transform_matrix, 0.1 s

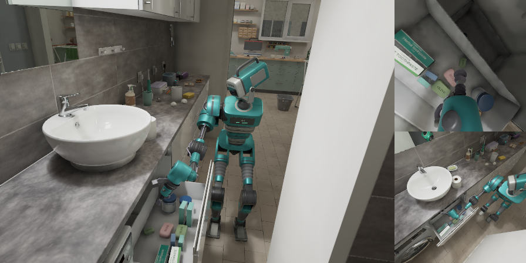R 654 -373 197, 19 -48 -86, -51 -79 33, 40. Camera 1525 -147 908, -92 -7 -38, -10 99 5
matrix: 0.837 -0.514 0.188 0.654 -0.379 -0.792 -0.478 -0.373 0.395 0.329 -0.858 0.197; gripper: 0.040

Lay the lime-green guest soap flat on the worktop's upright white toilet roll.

matrix: 0.864 -0.464 0.198 0.652 -0.354 -0.837 -0.417 -0.383 0.359 0.290 -0.887 0.161
